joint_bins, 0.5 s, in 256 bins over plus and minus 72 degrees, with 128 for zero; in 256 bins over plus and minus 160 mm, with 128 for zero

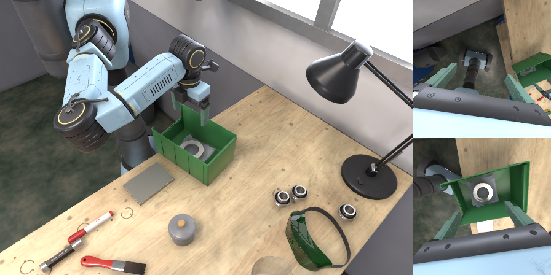R joints 116 94 -100 127 -81 104 -8, 281 -423 196, -1 0 -100, 67 -74 -1, 98. L joints 133 5 -95 79 -47 97 -105, 355 -39 398, 0 0 -100, 0 -100 0, 110. Torso joints 331. Camera 237 -1047 804, 10 65 -76, 99 -15 0

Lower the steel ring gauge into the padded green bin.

129 127 129 128 129 130 129 228 128 128 128 128 128 128 128 255 127
